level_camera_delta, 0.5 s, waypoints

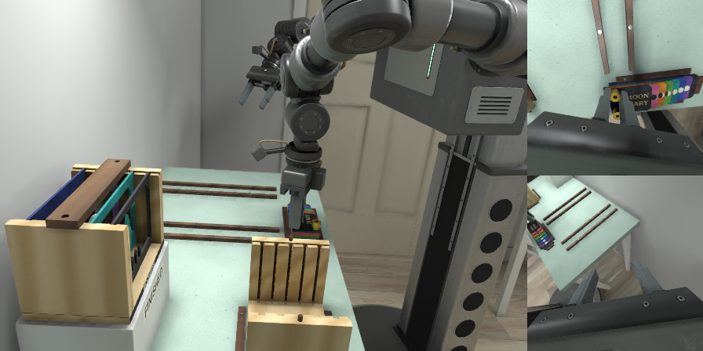R -16 273 1266, -39 71 -59, -84 -1 54, 63. L 90 390 747, 0 100 0, 35 0 94, 16. Camera 441, 2 37 93, 100 -6 0

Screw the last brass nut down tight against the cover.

R500501500500500500500 L499501500500582500493
